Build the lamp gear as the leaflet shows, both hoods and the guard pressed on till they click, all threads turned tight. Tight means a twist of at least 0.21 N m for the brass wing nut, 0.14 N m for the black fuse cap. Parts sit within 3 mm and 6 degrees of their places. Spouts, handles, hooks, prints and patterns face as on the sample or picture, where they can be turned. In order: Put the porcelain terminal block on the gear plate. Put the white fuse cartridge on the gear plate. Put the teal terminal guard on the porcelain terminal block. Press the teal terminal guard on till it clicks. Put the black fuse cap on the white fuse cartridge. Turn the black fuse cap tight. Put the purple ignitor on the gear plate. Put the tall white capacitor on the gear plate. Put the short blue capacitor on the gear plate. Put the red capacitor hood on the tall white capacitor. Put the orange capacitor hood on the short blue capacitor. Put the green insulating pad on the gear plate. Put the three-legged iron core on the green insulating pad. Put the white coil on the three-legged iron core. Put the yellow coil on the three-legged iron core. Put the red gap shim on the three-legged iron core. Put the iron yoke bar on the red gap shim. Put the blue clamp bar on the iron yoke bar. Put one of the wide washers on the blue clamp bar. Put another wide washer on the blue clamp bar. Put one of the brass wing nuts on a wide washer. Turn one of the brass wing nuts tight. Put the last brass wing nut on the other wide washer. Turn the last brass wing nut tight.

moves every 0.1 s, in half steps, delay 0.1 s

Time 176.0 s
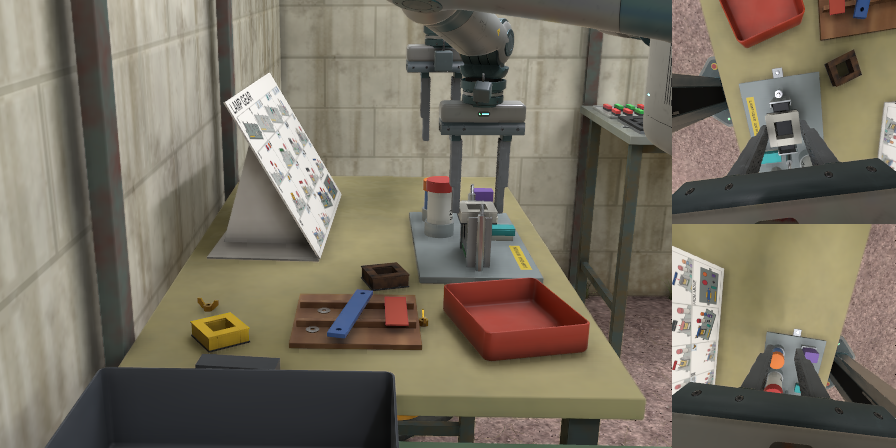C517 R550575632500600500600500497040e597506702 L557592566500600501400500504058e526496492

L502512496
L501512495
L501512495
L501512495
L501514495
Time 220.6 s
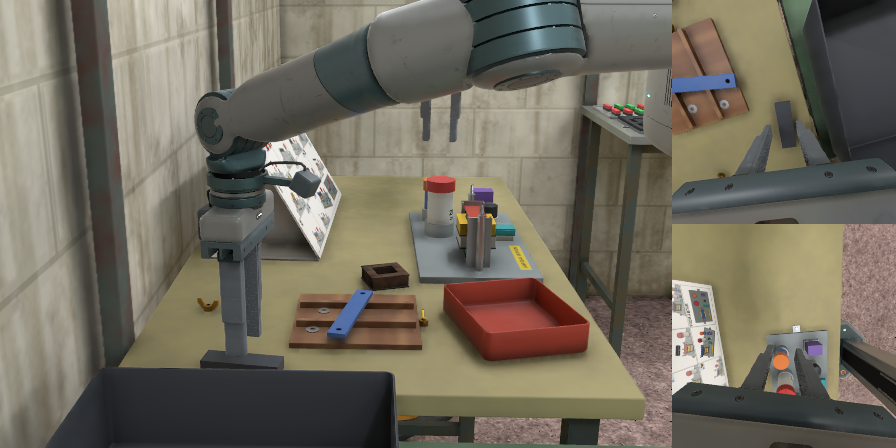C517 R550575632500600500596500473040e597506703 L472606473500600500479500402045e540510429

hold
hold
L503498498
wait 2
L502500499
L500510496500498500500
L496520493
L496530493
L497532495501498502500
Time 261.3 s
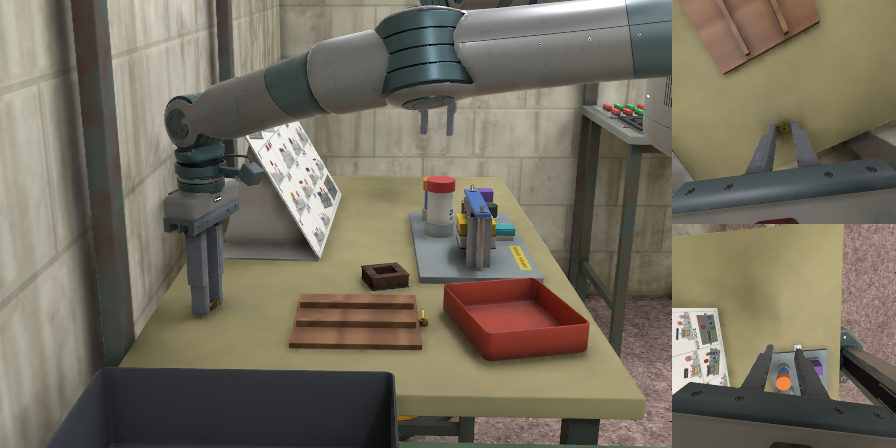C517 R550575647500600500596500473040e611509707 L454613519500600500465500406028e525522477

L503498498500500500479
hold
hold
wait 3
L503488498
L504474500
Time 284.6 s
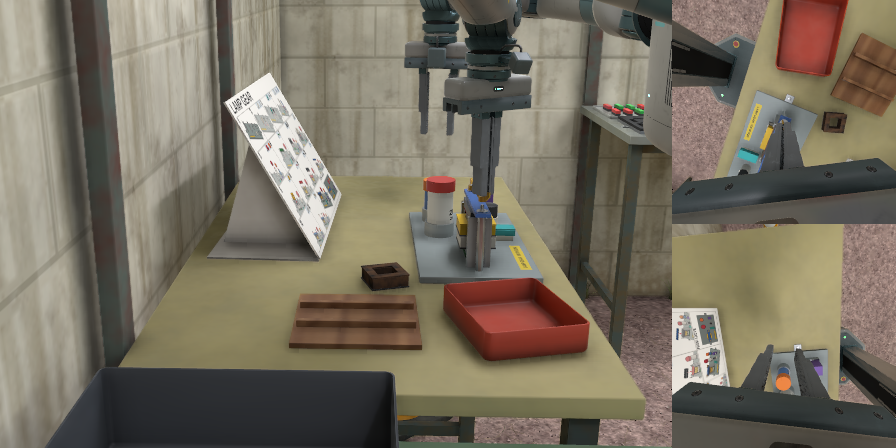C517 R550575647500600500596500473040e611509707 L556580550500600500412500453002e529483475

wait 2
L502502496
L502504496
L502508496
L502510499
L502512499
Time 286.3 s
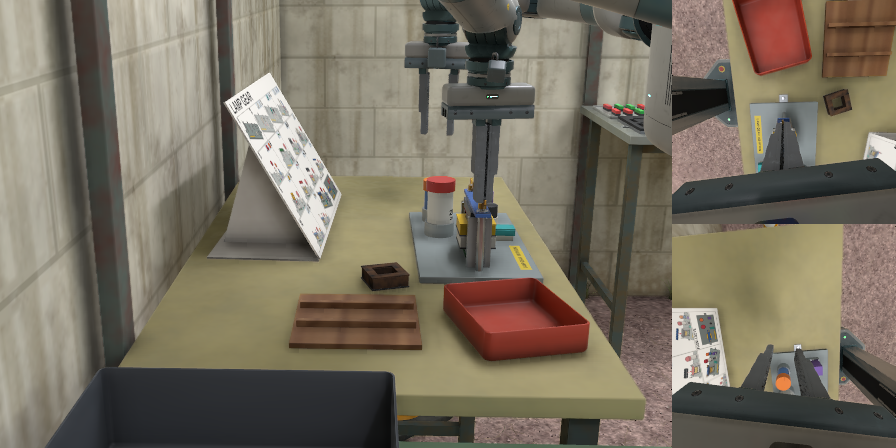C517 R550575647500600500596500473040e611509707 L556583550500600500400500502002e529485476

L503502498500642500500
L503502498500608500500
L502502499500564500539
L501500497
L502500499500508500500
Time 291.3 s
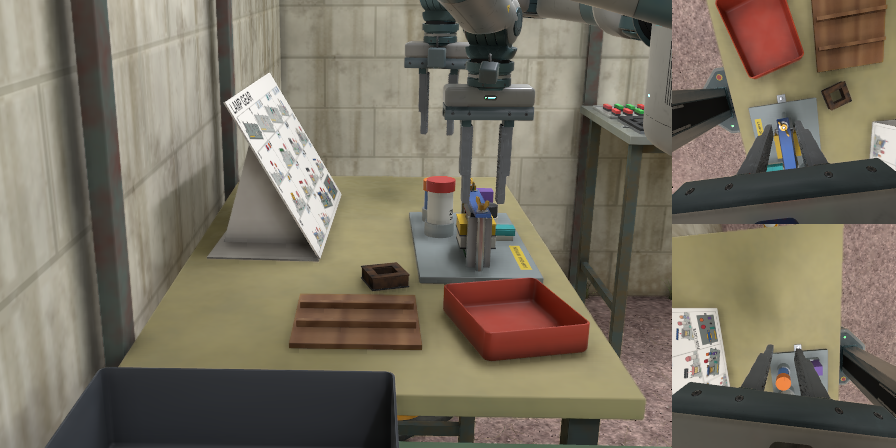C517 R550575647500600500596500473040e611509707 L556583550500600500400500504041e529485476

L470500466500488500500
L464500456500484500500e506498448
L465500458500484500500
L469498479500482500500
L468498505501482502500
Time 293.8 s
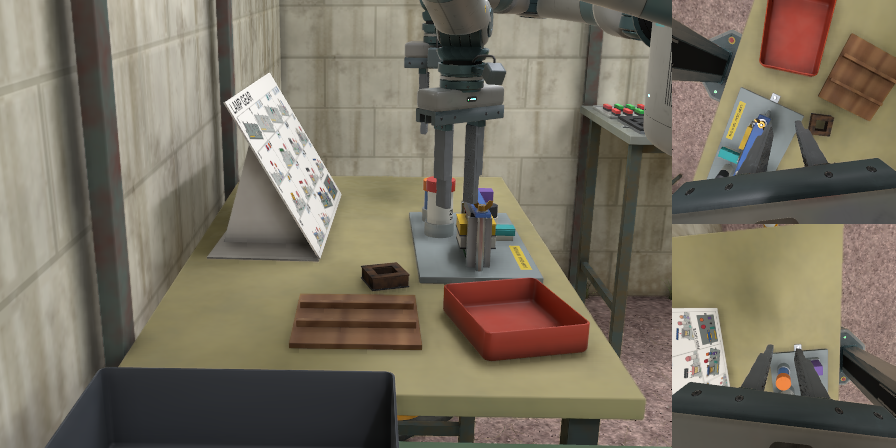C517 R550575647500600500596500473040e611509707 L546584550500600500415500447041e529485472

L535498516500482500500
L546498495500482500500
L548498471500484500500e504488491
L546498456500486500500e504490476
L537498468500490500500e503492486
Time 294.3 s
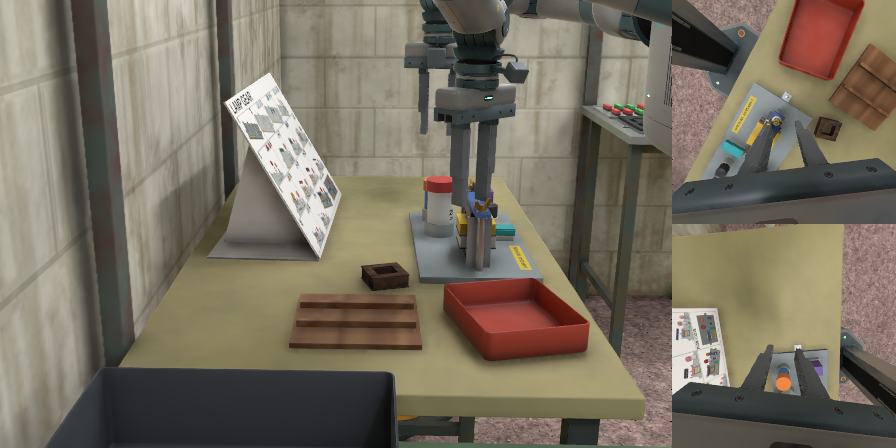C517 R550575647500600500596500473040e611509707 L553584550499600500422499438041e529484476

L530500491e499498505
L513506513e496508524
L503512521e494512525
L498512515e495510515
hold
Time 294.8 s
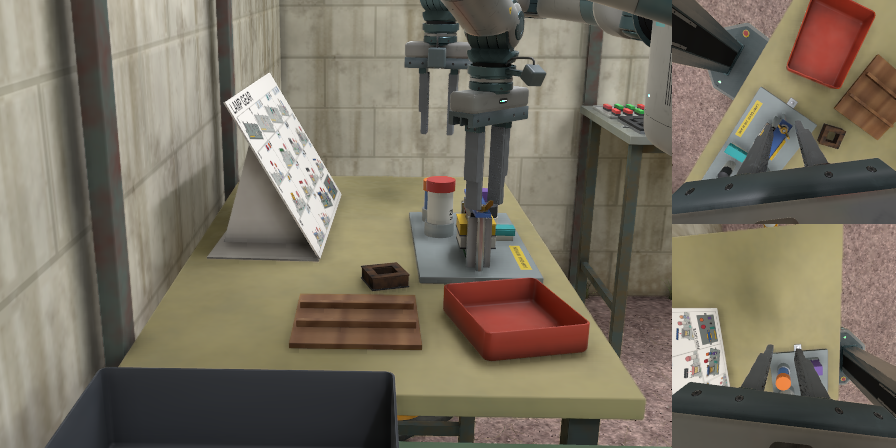C517 R550575647500600500596500473040e611509707 L557585550500600499424499435041e529483477

hold
hold
hold
hold
L502498499500534500465
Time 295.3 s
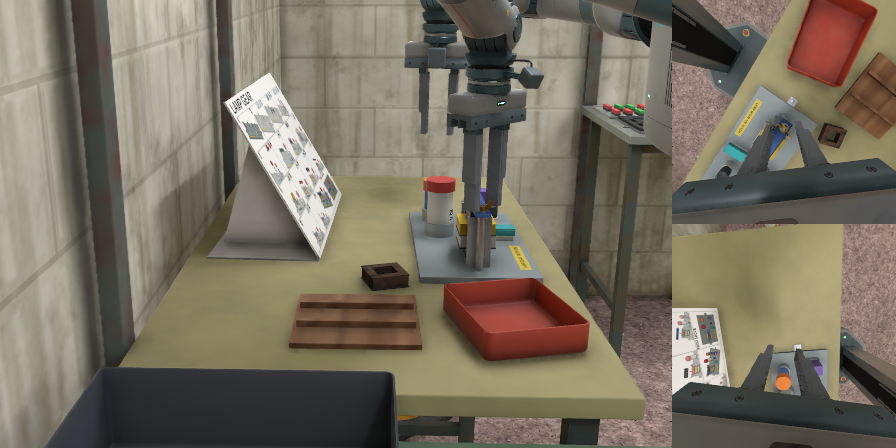C517 R550575647500600500596500473040e610509707 L556585550500600499424499435041e529484478

L502498499500570500500
L502498499500596500500
L502498499500604500500e497506495
L502498499500600500500
L502498499500594500500
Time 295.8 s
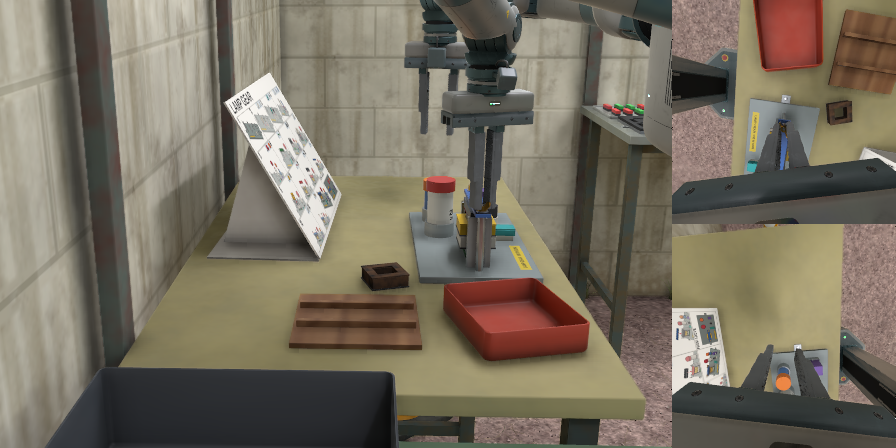C517 R550575647500600500596500473040e611509707 L556585550500600499401500490011e529485477

L502498499500590500500
L502498499500584500500e499504498
L502498499500560500500
L502498499500534500500
hold
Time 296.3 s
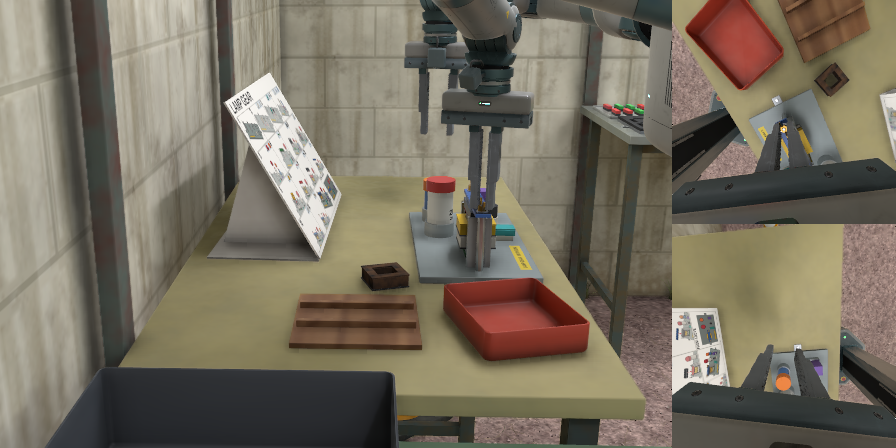C517 R550575647500600500596500473040e611509707 L556585550500600500407500537011e528486477

hold
hold
hold
L502498499500504500515
hold
hold
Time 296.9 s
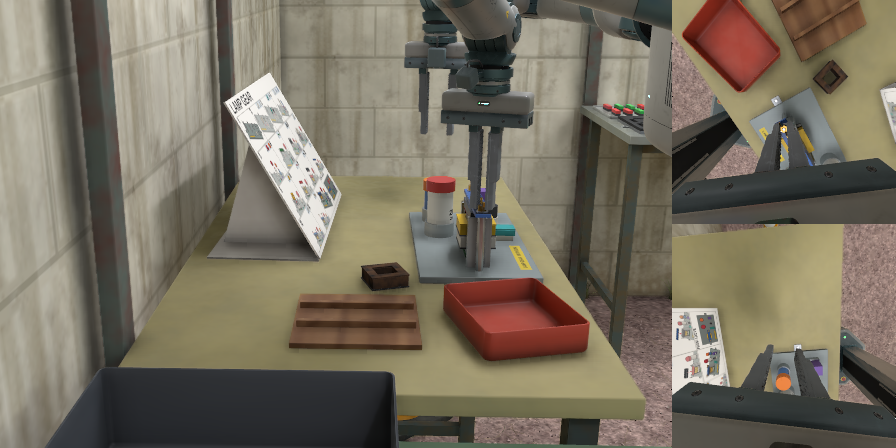C517 R550575647500600500596500473040e611509707 L556585550500600500408500540026e528486477

hold
L502490496
L502474496
L504452488
L509434472
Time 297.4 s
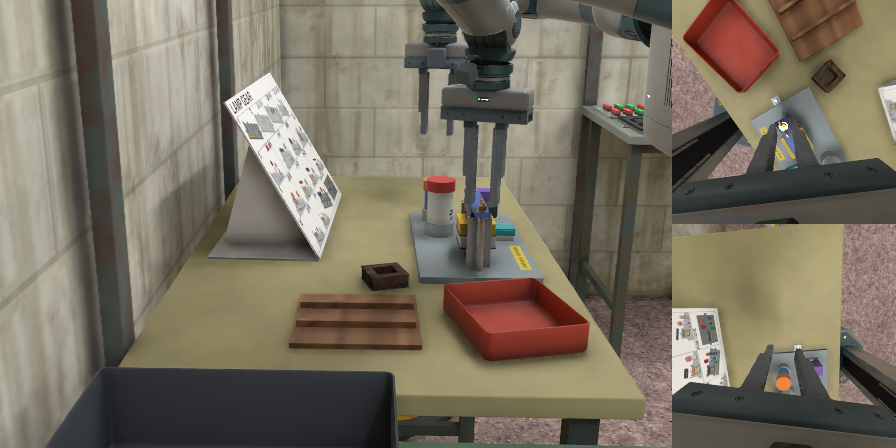C517 R550575647500600500596500473040e611509707 L556582550500600499409500541026e529484476

L515422447
L520412420e534438409
L524410404500500500524e543434390
L525412398
L523424407
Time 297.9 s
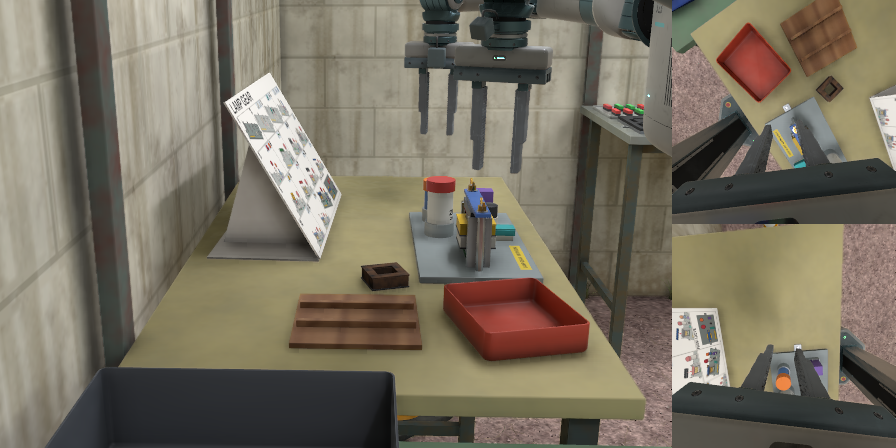C517 R550575647500600500596500473040e611509707 L560564535499600500409499541050e537471457

L522440419
L515464440
L510488459
L507502477
L504504488
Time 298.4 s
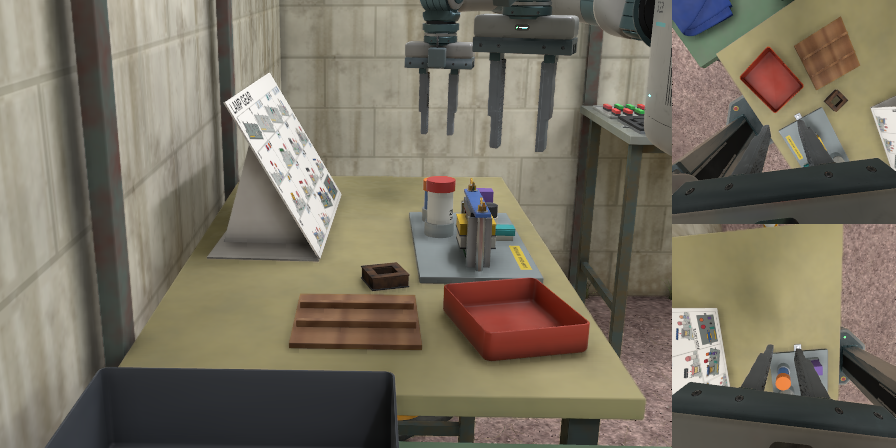C517 R550575647500600500596500473040e611509707 L562557523500600500409500541050e543468443

hold
hold
hold
hold
hold
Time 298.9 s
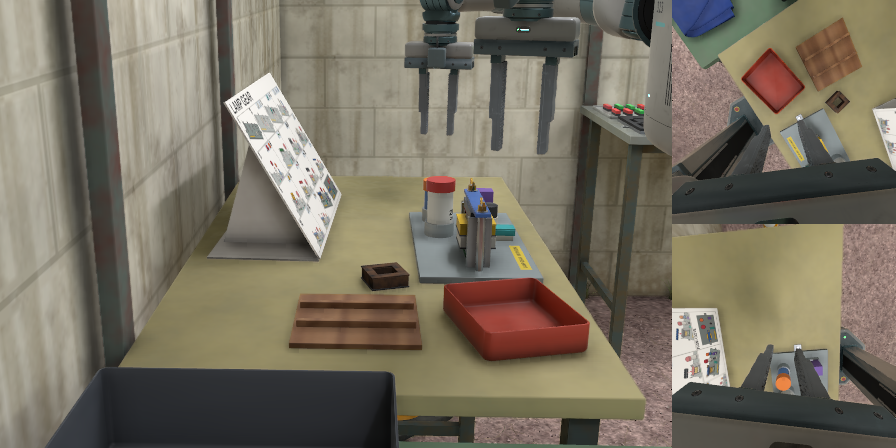C517 R550575647500600500596500473040e611509707 L563558523500600500409500541050e543468443

hold
hold
hold
hold
hold
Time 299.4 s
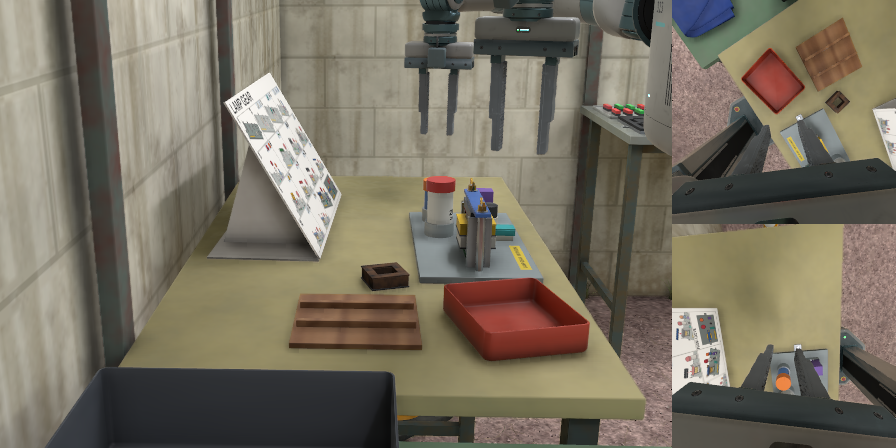C517 R550575647500600500596500473040e611509707 L563558523500600500409500541050e543468443

done
